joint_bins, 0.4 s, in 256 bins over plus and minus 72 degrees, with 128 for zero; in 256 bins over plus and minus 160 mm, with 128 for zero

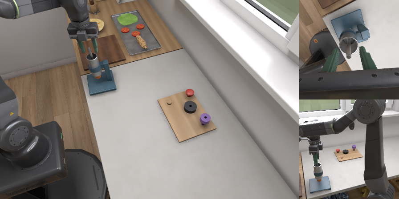R joints -45 20 86 0 74 -26, 413 257 223, 0 0 -100, 94 -33 0, 44. Torso joints 391. Base. Camera 413 -505 792, 20 57 -79, 93 -36 -2

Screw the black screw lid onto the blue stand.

133 126 120 128 139 111 186 128 128 128 128
